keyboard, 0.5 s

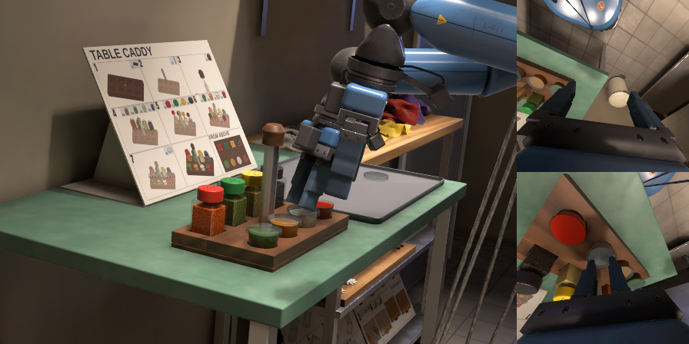R 99 354 1345, -29 94 -17, 52 0 -85, 24. L 127 247 1061, -17 98 3, -20 0 -98, 94. Base. Camera 422, 2 23 97, 100 -8 0

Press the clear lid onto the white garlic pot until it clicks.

R> f10 w1
